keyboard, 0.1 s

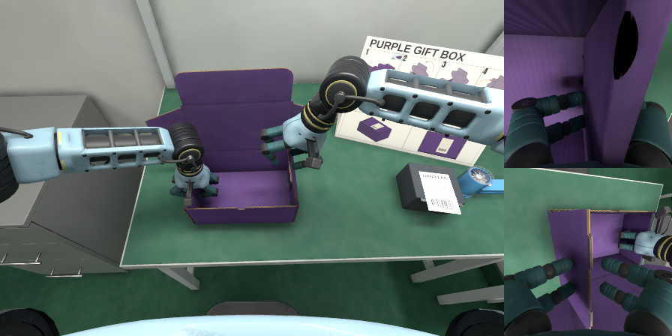R 66 456 315, -35 94 0, -94 -35 0, 32, tips 19 -25 110, 19 23 110, -19 23 109, -19 -24 110. L -154 618 316, -8 100 0, -100 -8 -3, 3, tips 19 11 108, 19 -8 107, -19 -9 107, -19 11 108. Base. Head 0 57. Camera 641, 0 84 54, 100 0 0

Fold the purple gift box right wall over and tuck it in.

R> a9 f3 j3 z5 thumb 0 1 0 L> x3
